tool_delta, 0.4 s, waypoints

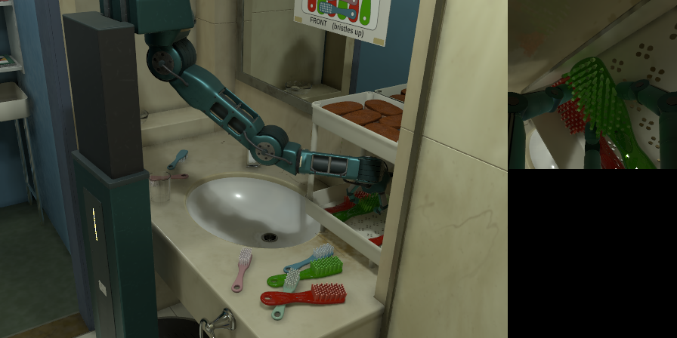R 362 769 1403, 8 89 46, -48 44 -76, 52, tips 0 -33 151, 32 19 151, -28 16 151. Base. Camera 855, 1 43 90, 100 -3 0

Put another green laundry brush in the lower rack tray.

R500502506497499500485t501502499i481494494m513500497 B500500500
